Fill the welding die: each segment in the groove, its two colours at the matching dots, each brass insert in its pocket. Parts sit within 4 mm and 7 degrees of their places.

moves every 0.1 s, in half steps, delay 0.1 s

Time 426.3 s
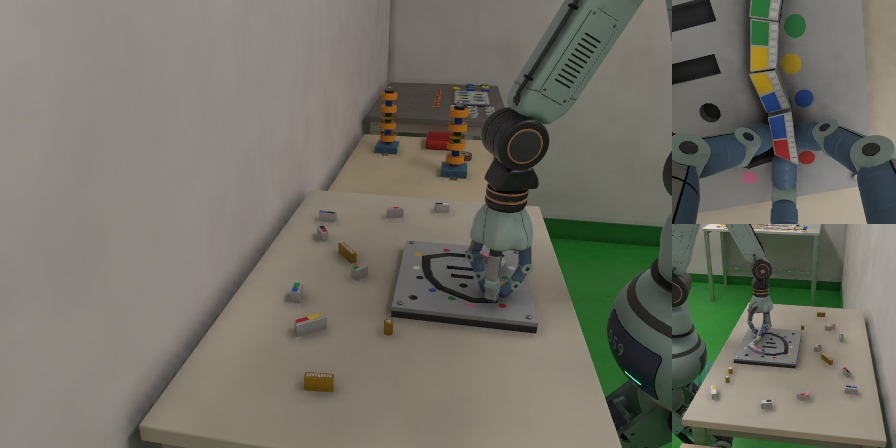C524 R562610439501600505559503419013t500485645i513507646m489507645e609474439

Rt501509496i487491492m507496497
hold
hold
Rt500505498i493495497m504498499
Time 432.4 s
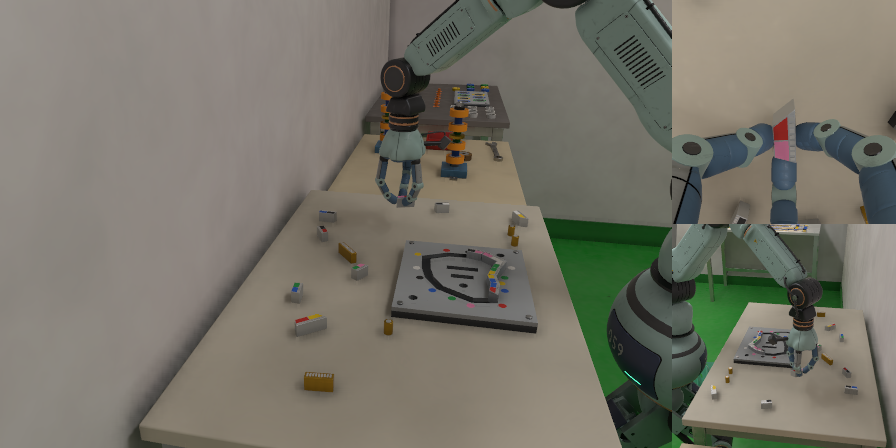C524 R534600515501600501463501407013t500485646i513508646m489507645e591487466

R538500356501512497500
R539500358498512497500
R539500361498512497500
R538502359498514497500
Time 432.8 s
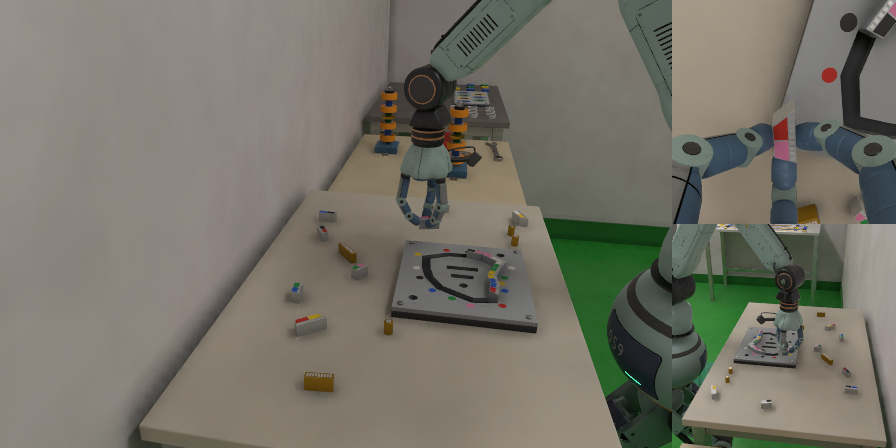C524 R542600488502600502456502410013t500485646i513508646m489507645e598480454

R538502359498514497500
R537502362498512497500
R535506370499510498500
R530508385499510498500
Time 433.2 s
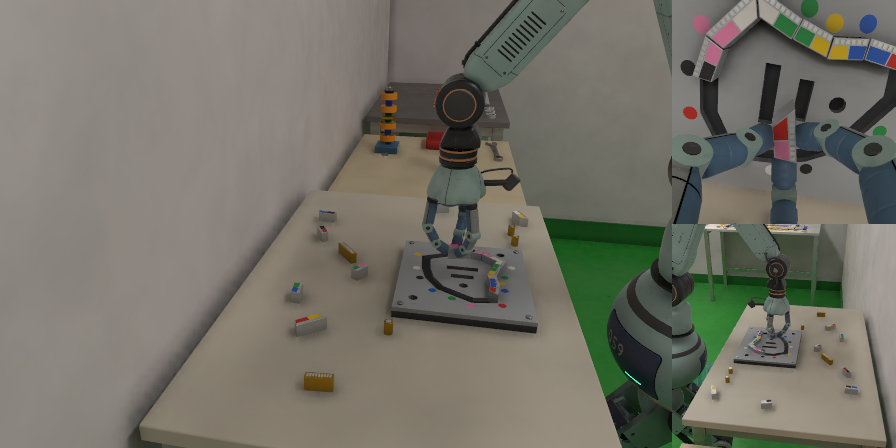C524 R551601455504600502447503415013t500485646i513508646m489507645e608474442

R522510414496508498500
R513512445496506498500
R505510474t500510495i488491493m509495495
R501506490
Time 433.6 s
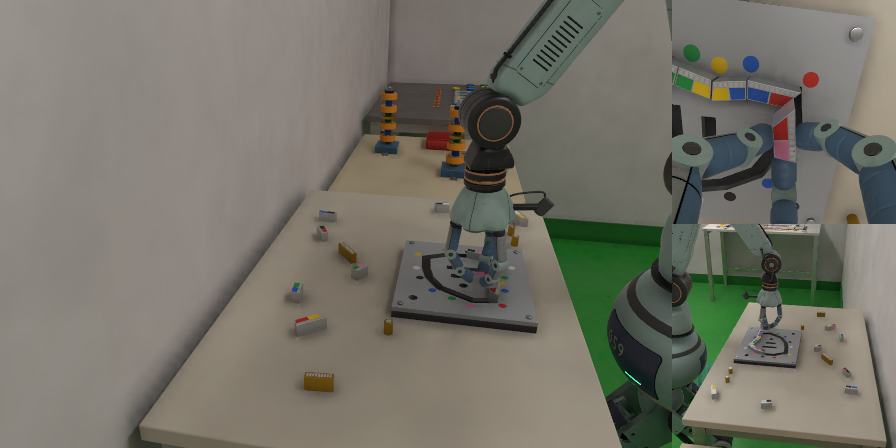C524 R555603439505600501443503418013t500485646i513508646m489507645e609474439

hold
hold
hold
R498502501
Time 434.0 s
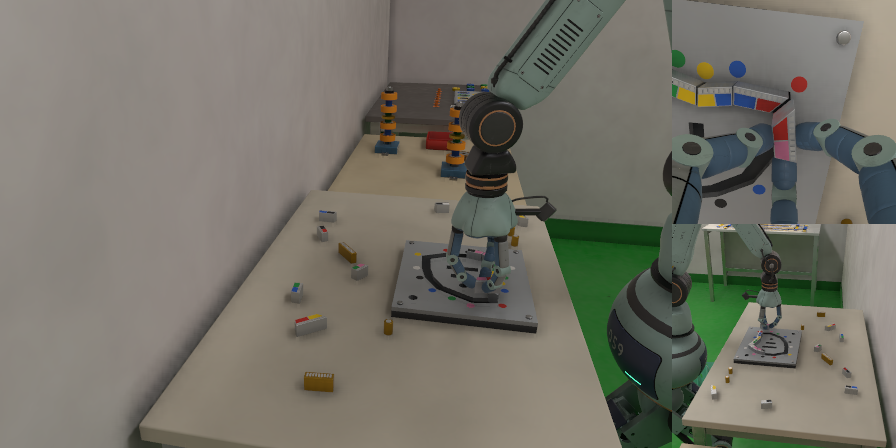C524 R555603438505600500442503418013t500485646i514507646m489507645e609474439

R498504501499500503500
R496506500
R497506499499498503500
R498508501
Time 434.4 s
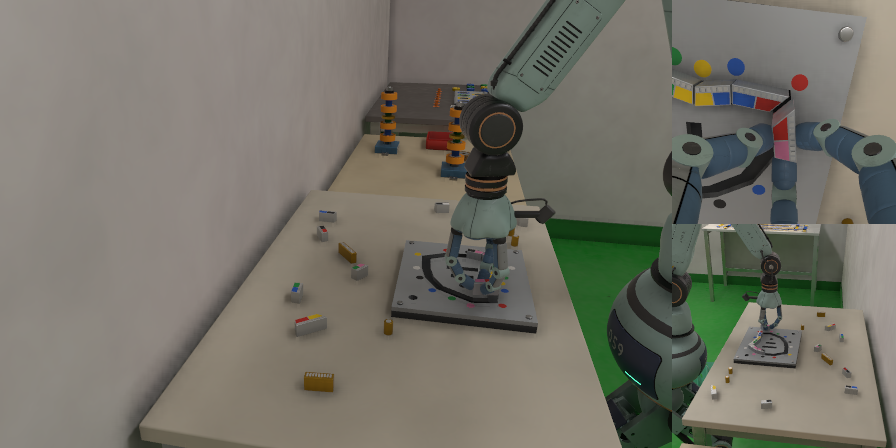C524 R555605438504600500443502418013t500485646i514507646m489507645e608474439

R500508500
R500508500
R500506500
R500508500
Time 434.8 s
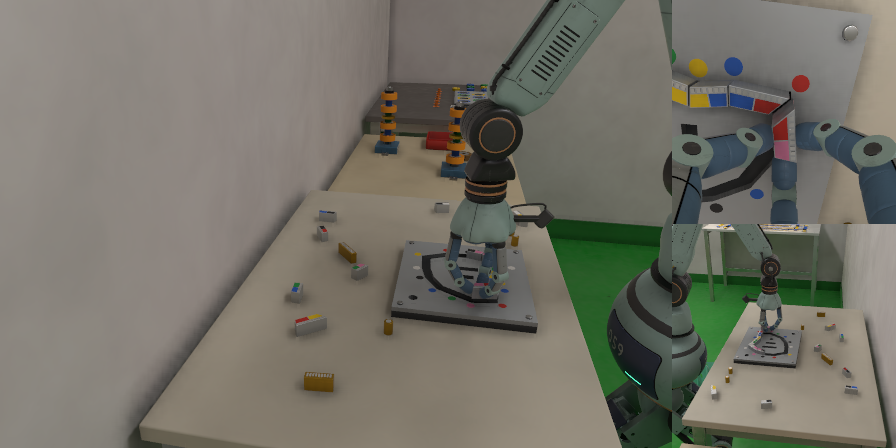C524 R555606438503600500443501418013t500485646i514507646m489507645e607475439

R501510502
R501508502
R501506502
R502508499
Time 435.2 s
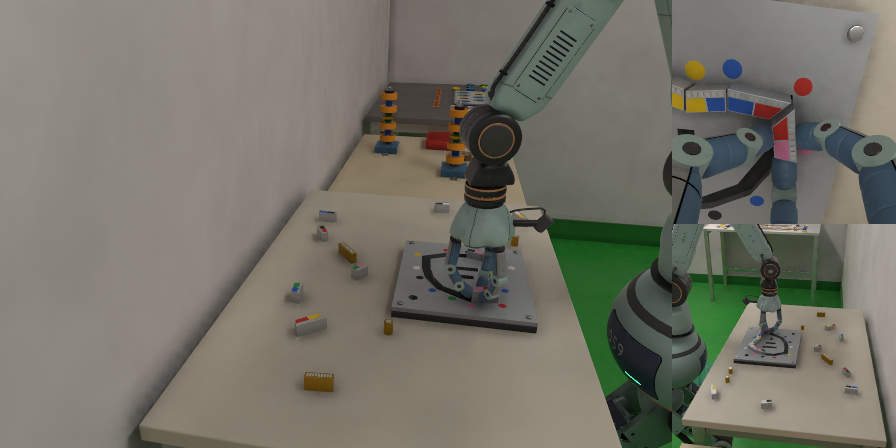C524 R555608438503600500443501418013t500485646i514507646m489507645e605475439

R500508500
R500508500
R500506500
R500504500
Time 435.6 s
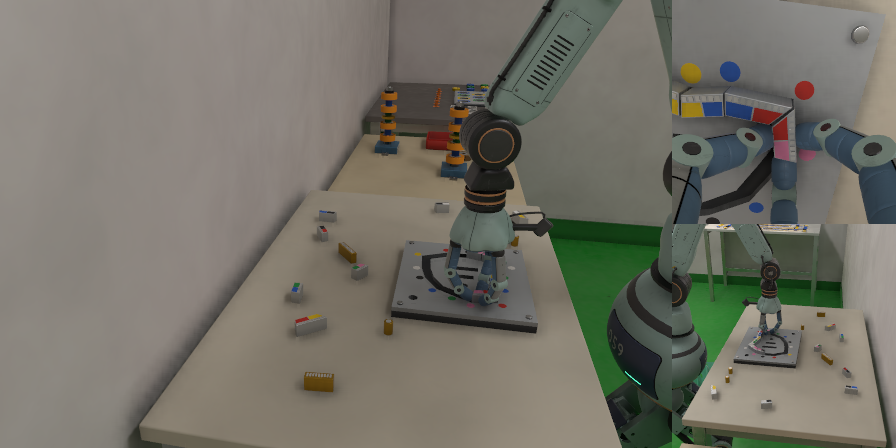C524 R555610438503600500443501418013t500485646i513507646m489507645e604476439

R500500500
hold
Ri488490492m508494495
hold
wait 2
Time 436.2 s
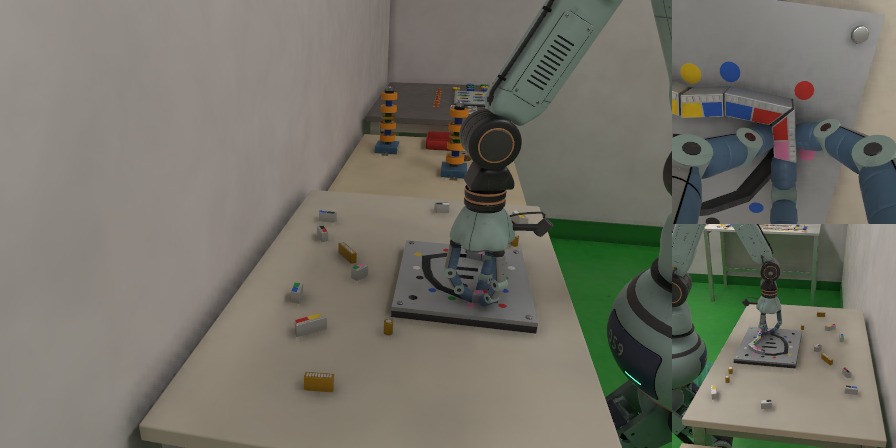C524 R555610438503600500443501418013t500485646i513507646m489506645e604476439

Rt500506497i493494496m504497498
Rt500501500i499499500m501500500
Rt500498500i502501500m498501500
Rt500496500i503502500m497502500
Rt500496500i504502500m496502500
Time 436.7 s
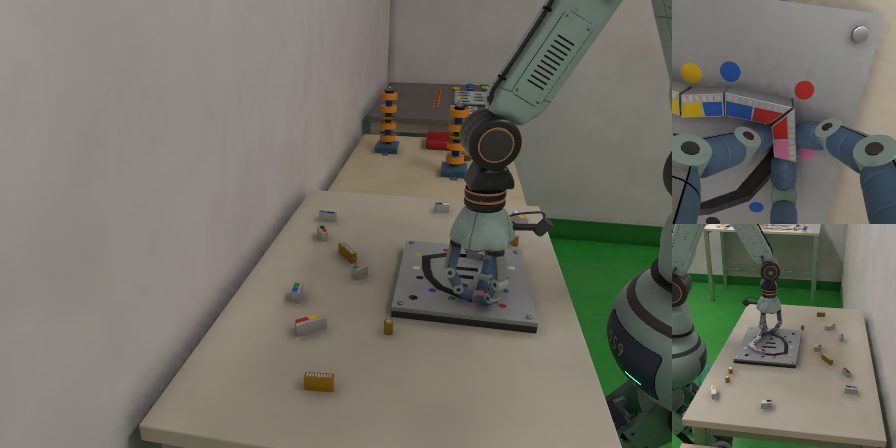C524 R555610438503600500443501418017t500483646i515508646m487507646e604476439

Rt500497500
Rm498501500
hold
R500498500m499501500
R497496499
R497488499m498501500
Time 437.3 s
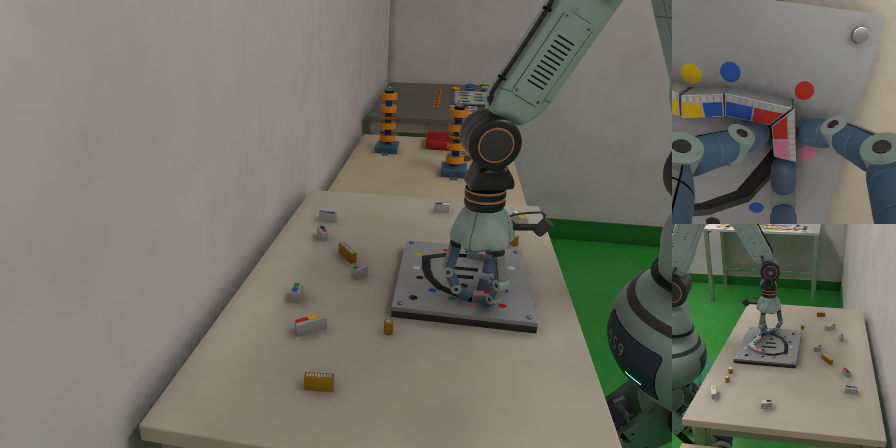C524 R555609438503600500443501418023t500480646i518510646m484509645e604476439

R496476500t500499500i501501500
R487468506500494500500t500498500m497502501
R470466516501484502500i501501500
R446472531501472502500
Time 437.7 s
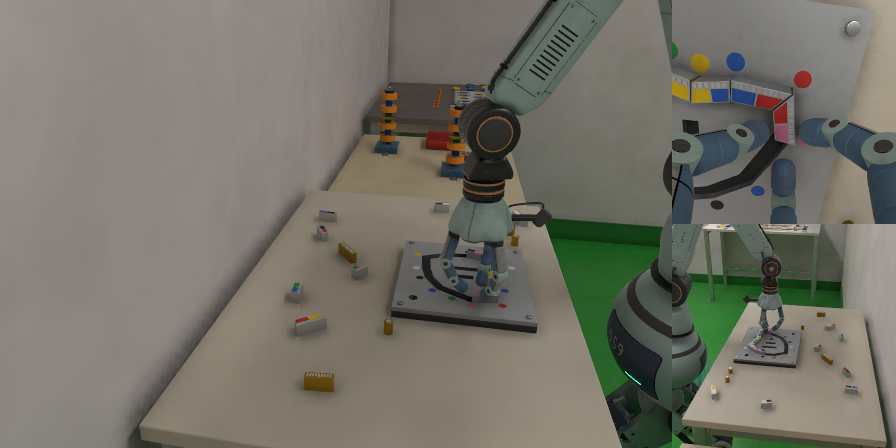C524 R553605438503600500444501417026t500479646i519510646m482510646e607474439

R416482547500458500500
R394496561500446500500
R380506569499438503500
R380512569499438503500
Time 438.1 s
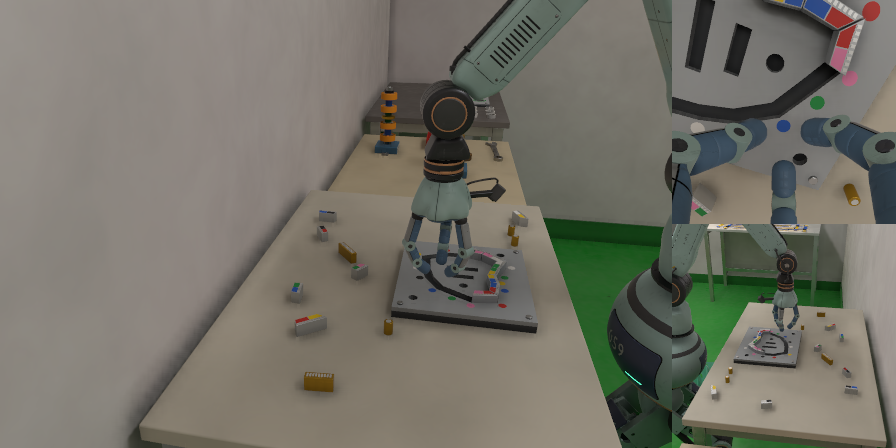C524 R537601448503600501471501404028t500478646i519511646m481511646e599478442

R387516565499442503500
R406516553500452504500
R435514535500468504500t500499500
R462508521499480503500
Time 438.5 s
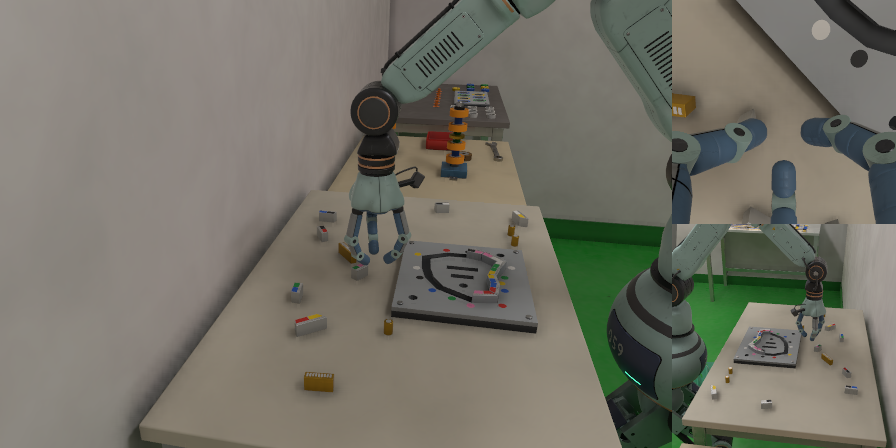C524 R514604461501600500513500401028t500478646i519511646m481511646e582489448

R485504509
R495502503501498502500
hold
hold
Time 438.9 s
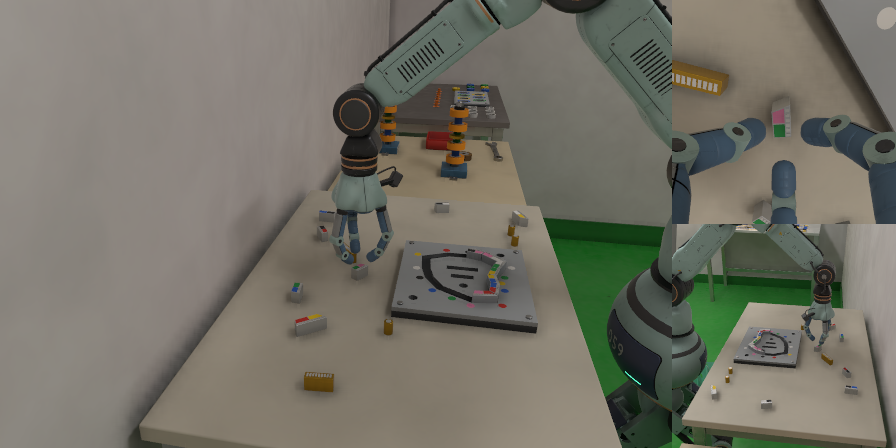C524 R508605464500600500522500402029t500477646i519511646m481511646e579493449

hold
R500506500500496500500
R498514501500494500500
R498524501500494500500
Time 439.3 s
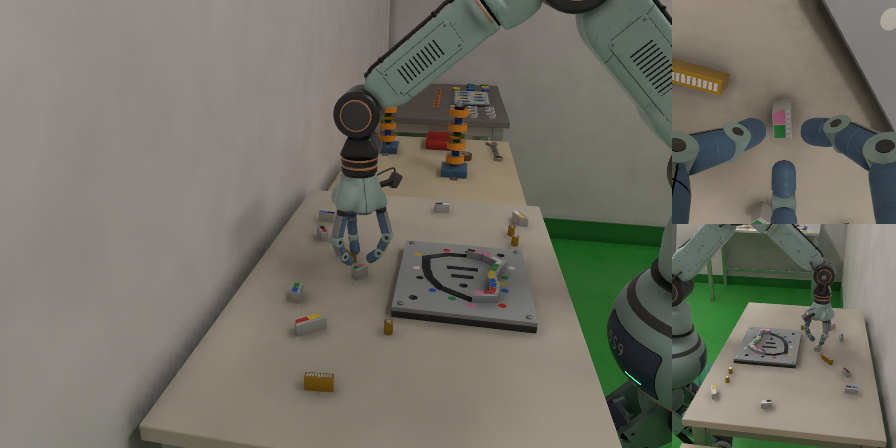C524 R508606464500600500523500403029t500477646i519511646m481511646e578493449

R498530501498494501500
R500528500
R500520500t500505500i496498500m504498500
Rt500509500
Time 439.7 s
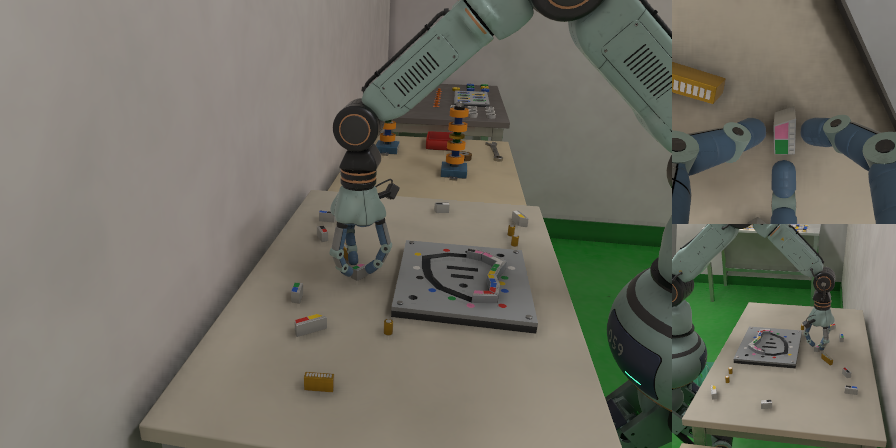C524 R508612464500600500527500404027t500478646i519511646m481511646e576495450

R499504498t500504500m504498500
Rt500504500i496498500m504498500
Rt500503500i496498500m504498500
Rt500501500i498499499m502499499
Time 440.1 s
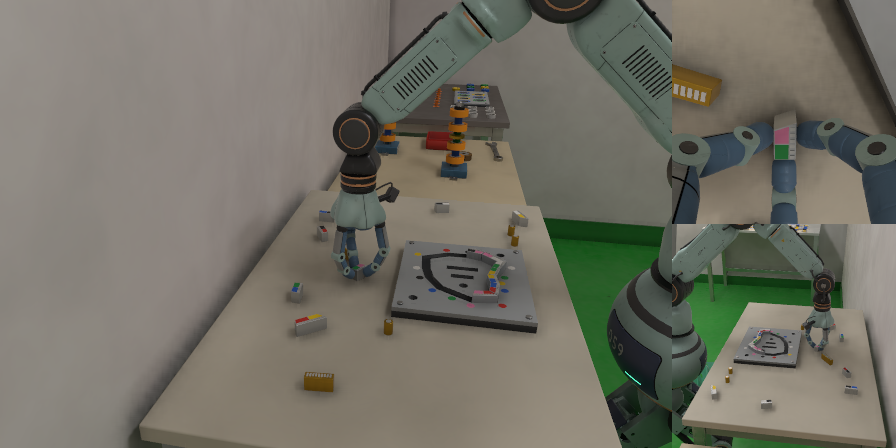C524 R508612464500600500527500404017t500484646i515509647m486508647e575496450

Rt500505497i494496496m506496496
Rt500509495i489493493m511494493
Rt500510495i488492493m511494493
R500494500t500509496i489493494m510494495
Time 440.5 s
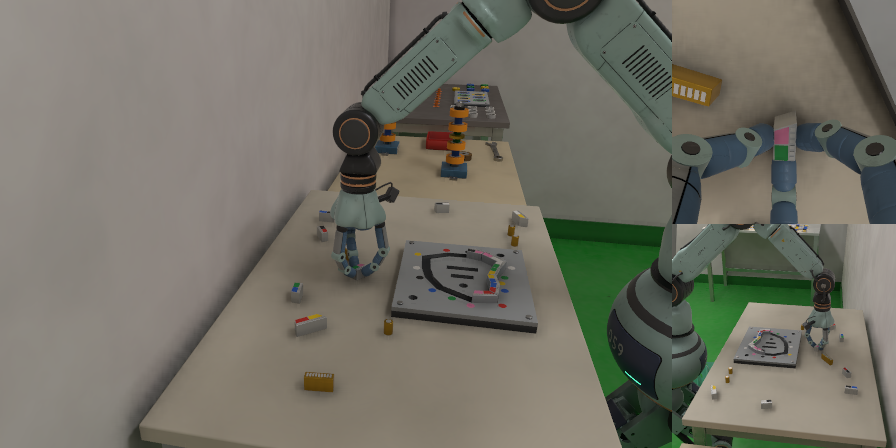C524 R508612464500600500527500404013t500485645i513508645m488507645e575496450

R500488500t500505498i494495497m505497498
R502474499
R506462499500504500500
R516454492502516499500t500506497i493494496m506497497
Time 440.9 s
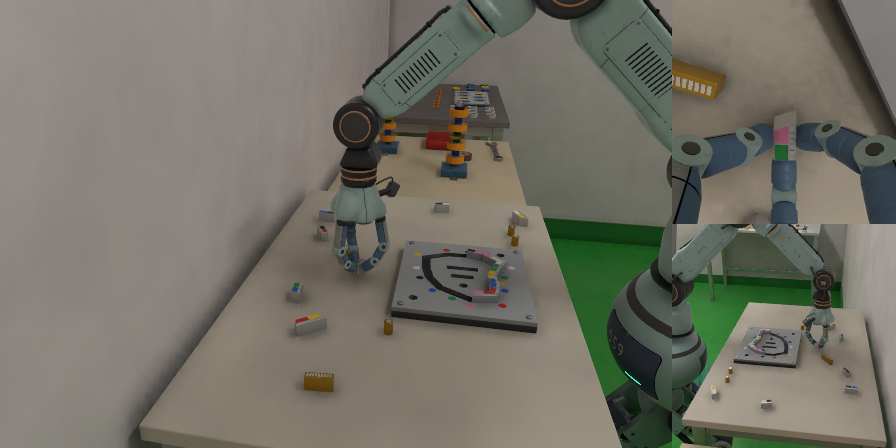C524 R508607464500600500525500403014t500485646i513508646m488507645e578493449

R530456484502532499500t500507496i491494495m507496496
R550468471501552497500t500508496i490493494m509495495
R567482461501570497500t500509496i489492494
R579492453501584497500
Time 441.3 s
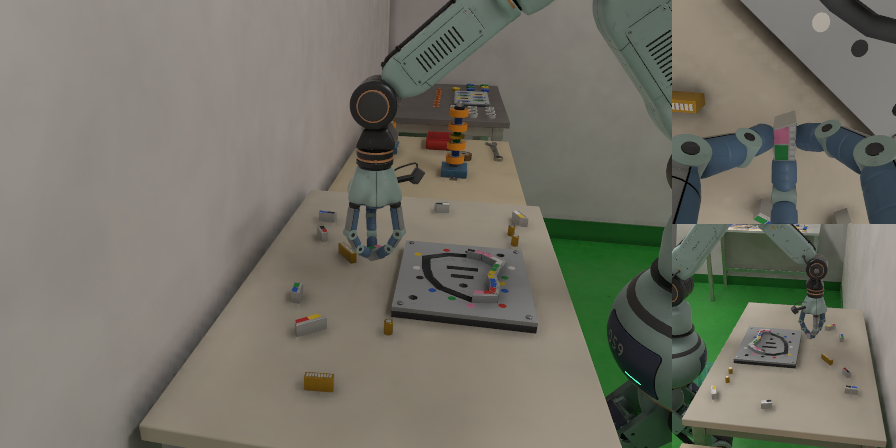C524 R518600458501600501489501401013t500485645i513508645m488507645e587485446

R584498450500590496500
R587500451500590496500i490492494
R585502452500588496500
R580506455500584496500
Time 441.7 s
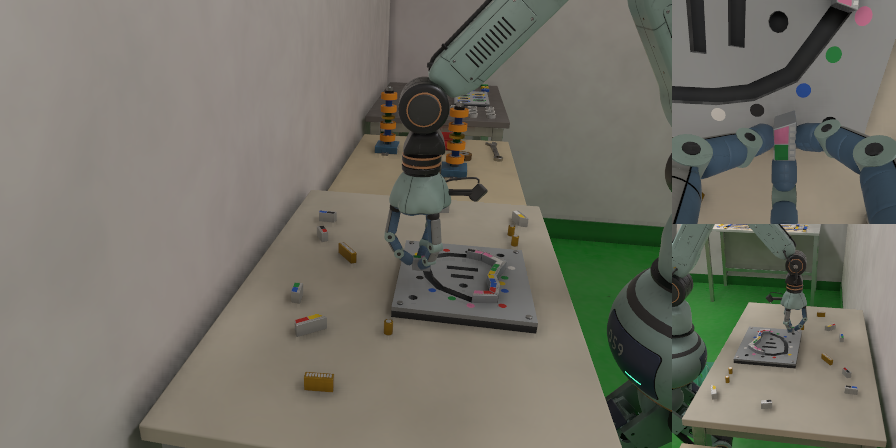C524 R537600448502600499430501428013t500485646i513508645m488507645e599478442

R572508460498576497500
R552510470498558497500
R532510483498536497500
R515508491499518498500
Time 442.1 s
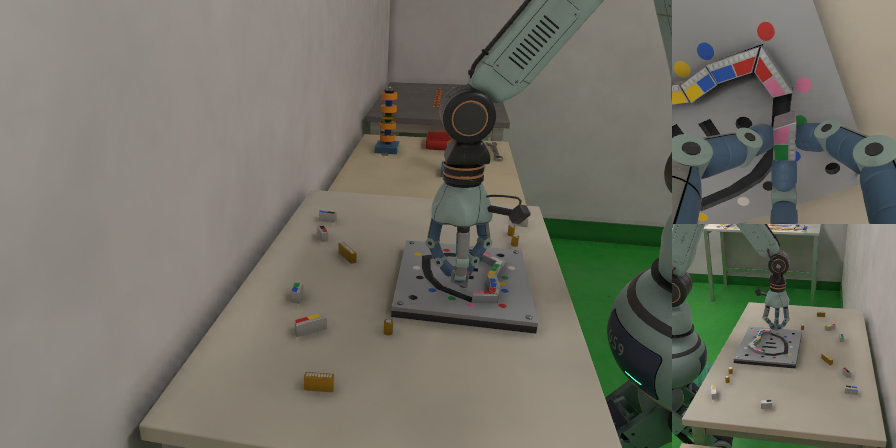C524 R548602442503600497407502462013t500485646i513508645m488507645e605475440

R505506497
hold
R500500500499500498500
hold
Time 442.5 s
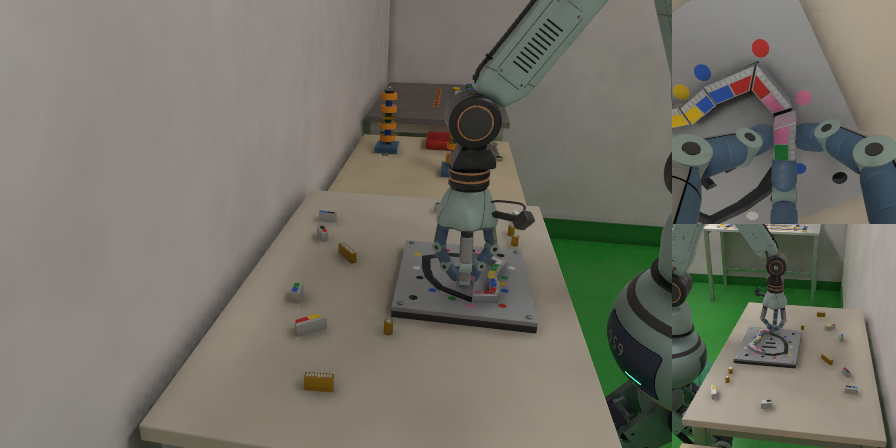C524 R549603441504600497406502467013t500485646i513508645m488507645e605475440

R500500500
hold
Rm508495496
hold
R499502503
R498506504499498498500
R498508504498498497500
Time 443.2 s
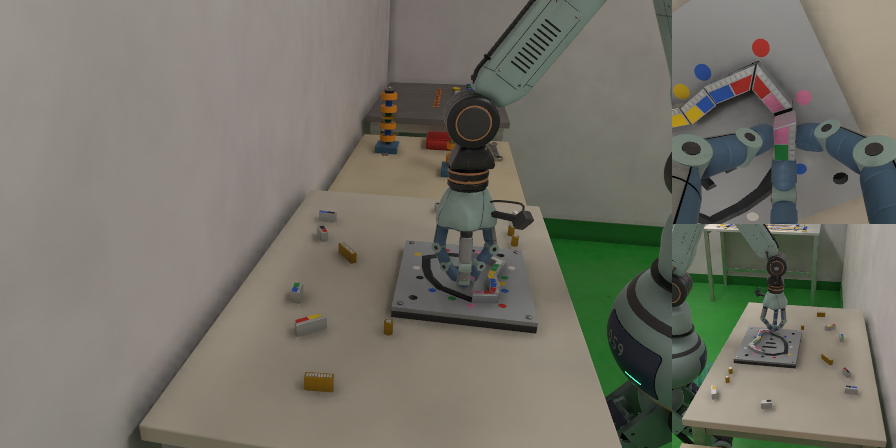C524 R549604441504600496406503467013t500485646i513508645m488507645e605475440

R499508503
R498508501t500509495i490491493m507495496
R500506500
R500506500
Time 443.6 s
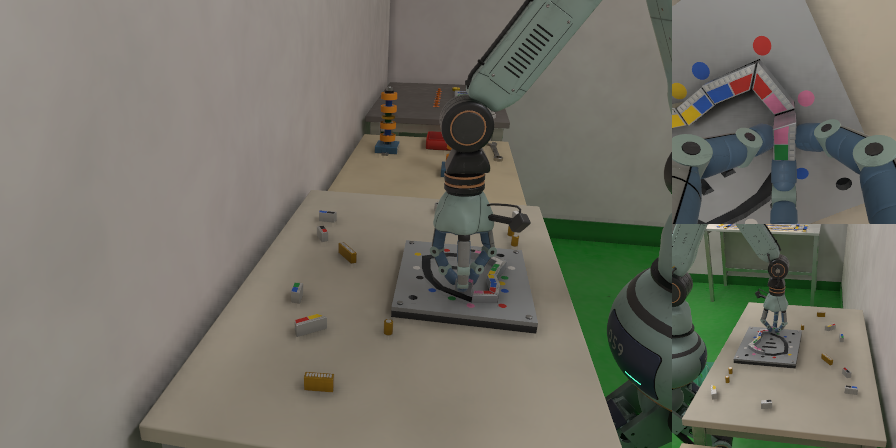C524 R549606442506600496406504466013t500485645i513508645m488507645e602476441

R500508500
R502510499
R502510499
R500508500
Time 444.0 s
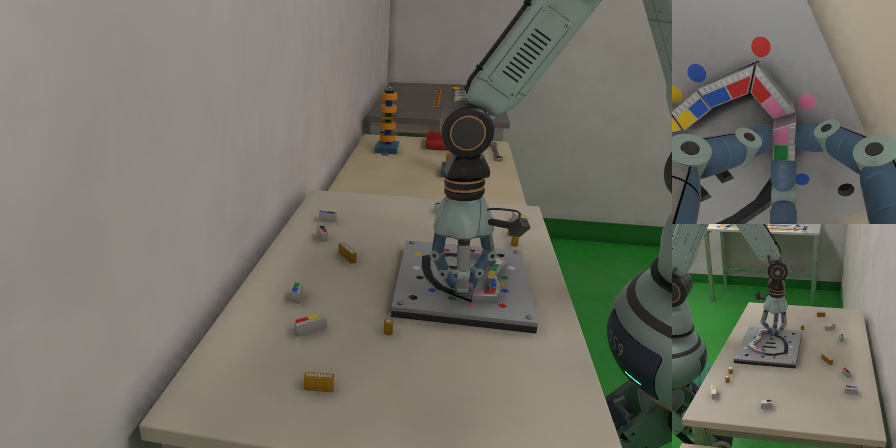C524 R549608441506600496406504466013t500485645i513508645m488507645e601477441

R500508500
R500506500
R502506499i491491494
R500506500
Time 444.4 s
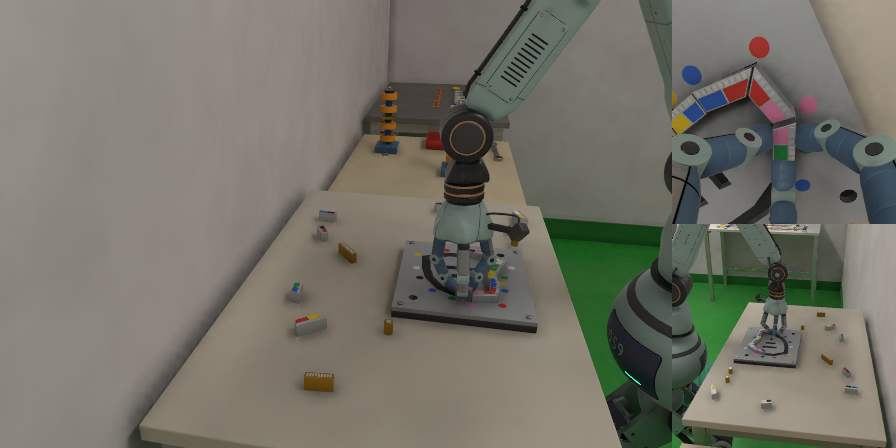C524 R549609441506600496406504466013t500485645i513508645m488507645e600478441

R500508500
hold
hold
R500500500t500510495m506496497
